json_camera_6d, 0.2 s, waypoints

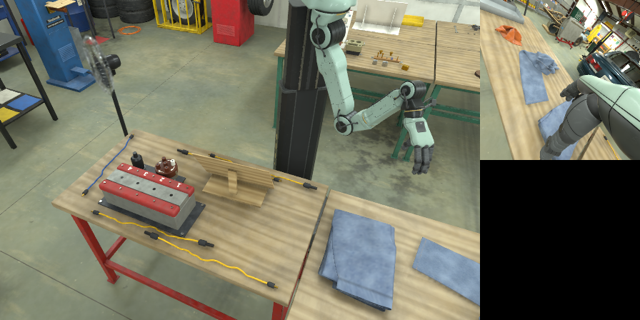R 678 -8 1268, 2 74 68, 14 67 -73, 115, tips 19 -13 148, 27 125 149, 5 126 150, -16 126 145. Base. Camera 1186, -2 -74 -67
{"arm": {"position": [0.678, -0.008, 1.268], "rotation": [0.990, -0.107, 0.089, 0.138, 0.668, -0.732], "gripper": 0.115, "thumb": [0.019, -0.013, 0.148], "index": [0.027, 0.125, 0.149], "middle": [0.005, 0.126, 0.150], "ring": [-0.016, 0.126, 0.145]}, "base": [0.000, 0.000, 0.000]}

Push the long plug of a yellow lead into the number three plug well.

{"arm": {"position": [0.678, 0.006, 1.281], "rotation": [0.990, -0.107, 0.089, 0.138, 0.667, -0.732], "gripper": 0.115, "thumb": [0.019, -0.013, 0.148], "index": [0.027, 0.125, 0.149], "middle": [0.005, 0.126, 0.150], "ring": [-0.016, 0.126, 0.145]}, "base": [0.000, 0.000, 0.000]}
